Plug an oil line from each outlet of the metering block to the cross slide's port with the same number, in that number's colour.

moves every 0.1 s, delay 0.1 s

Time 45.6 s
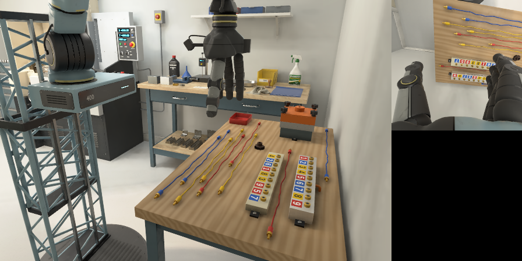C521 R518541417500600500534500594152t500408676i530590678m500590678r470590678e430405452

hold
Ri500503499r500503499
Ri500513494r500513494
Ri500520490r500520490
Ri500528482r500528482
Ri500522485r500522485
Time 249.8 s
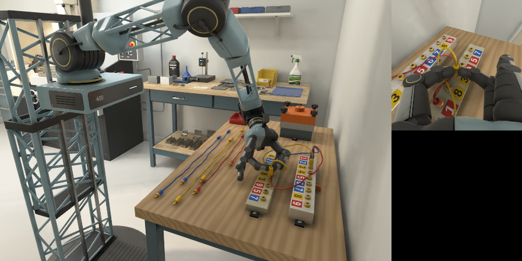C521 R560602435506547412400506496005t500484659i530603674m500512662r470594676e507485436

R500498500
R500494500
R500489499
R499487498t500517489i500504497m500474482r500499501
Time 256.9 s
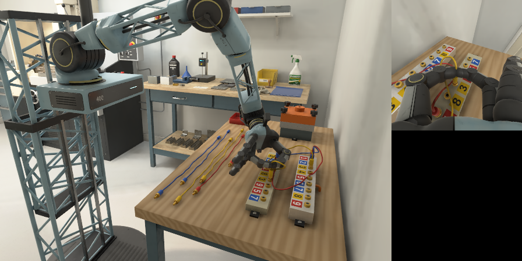C521 R560599432505536407400502495000t500489657i530612668m500505659r470616665e510482445

R500510500i500498502r500492506
R500512500r500492505
R500513500i500500499r500495503
R500514500i500499500r500498501
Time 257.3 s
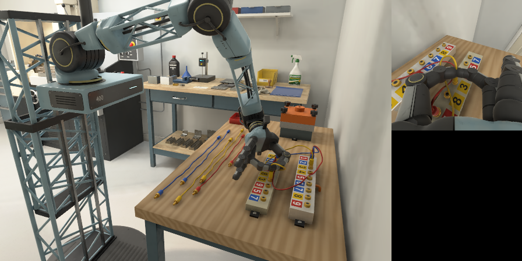C521 R560601432505535407400502495000t500489657i530608670m500506659r470606671e511484445

R501516500i500497502r500496502
R501518500500500501500i500493504
R500519500m500474482r500495502
Ri500497502r500496502
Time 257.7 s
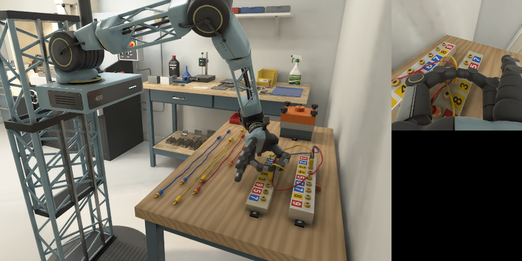C521 R560602432505535406400503495000t500490656i530604672m500506658r470603673e511485445

Rt500516491i500497501r500495502
Rr500495502
R500517500t500515491i500499500m500474483
R500509500t500509495i500507496m500483490r500506497
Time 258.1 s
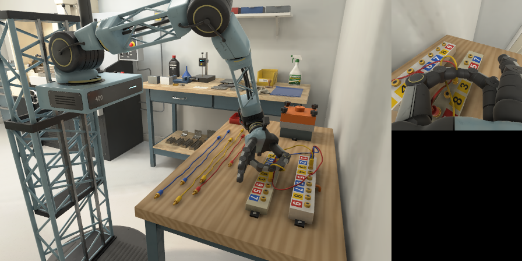C521 R560602432505535407400503495000t500490656i530600674m500506658r470596675e511485445

R500499501t500496500i500516490m500501499r500517490e499500498
R500492505t500487502i500519488m500515502r500522487e499496501
R500487509t500485502i500516489m500517502r500519487
R499481514t500486502i500512491m500517502r500514489
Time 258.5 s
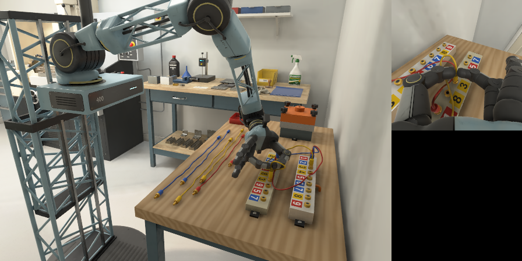C521 R560599434505536407400502495013t500481657i530618662m500517659r470618663e510482445

R499476515501498500500t500494501m500507501e497474513
R498475512503494501500m500501500r500505496e492462514
R496476509506491501500t500501500r500505496e486459505
R494478505508488502500r500504496
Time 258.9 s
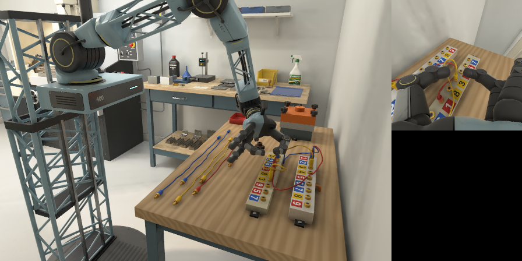C521 R560590439511539408401501489026t500474658i530624657m500524660r470622659e508473449

R492478500509486503500
R487483497510486504500r500502498
R482489495510486504500r500504496
R481495493509485504500
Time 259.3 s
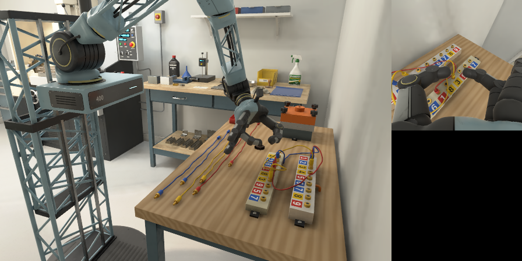C521 R556582440527551418405500469025t500475658i530625657m500523660r470622660e497455444

R481497491509484505500
R481498491509484506500
R481498492509485507500
R482499492509485507500
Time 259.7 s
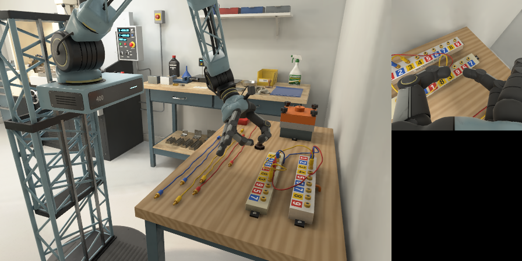C521 R548581437540563434415498447025t500475658i530625657m500523660r470622659e483442434

R484499492509484507500e459478478
R484499492508484508500e460480481
R485499492507484508500
R486500492507485509500
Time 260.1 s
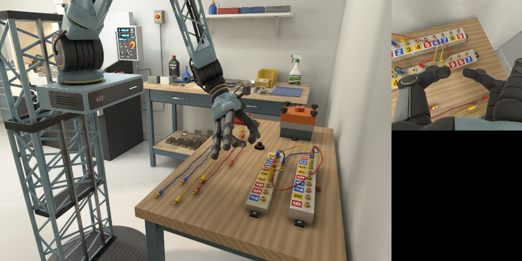C521 R541580434546575452430496428025t500475658i530625657m500523660r470622659e466432425

R486500492507485509500
R485500492506484509500
R485500493505484510500
R486500493505485511500e482484508
